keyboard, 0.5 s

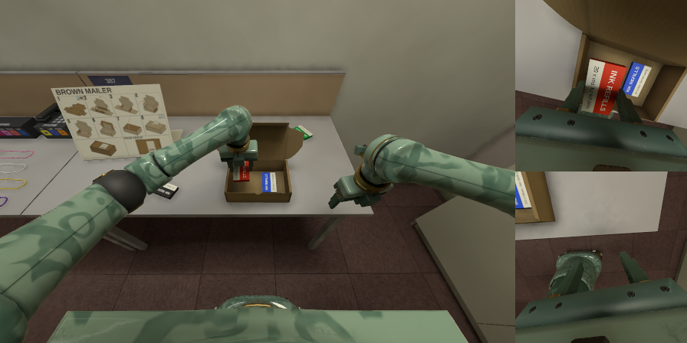R 252 444 238, 0 100 9, 99 -2 17, 67. L -58 465 384, -1 99 13, 100 0 5, 55. Base. Head 0 52. Camera 1344, 0 78 62, 100 0 0

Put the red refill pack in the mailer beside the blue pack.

L> d11 f84 w7 e2 x1
